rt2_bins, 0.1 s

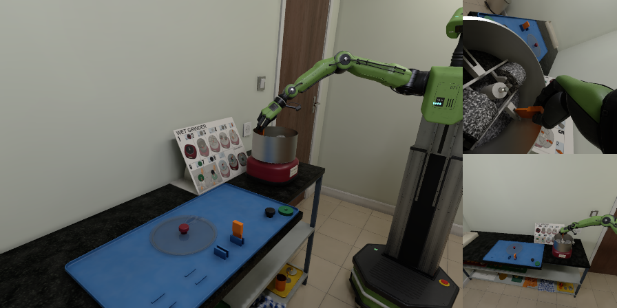R 620 -609 243, 9 -51 -85, 98 21 -3, 9, tips 15 33 124, 24 58 125, 7 58 125, -10 43 56. Base. Camera 1637 294 569, -64 -70 -33, -75 66 3

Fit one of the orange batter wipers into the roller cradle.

0 128 128 127 128 128 128 255 128 128 128 128 128 128 128 128 128 128 128 128 128 128 128
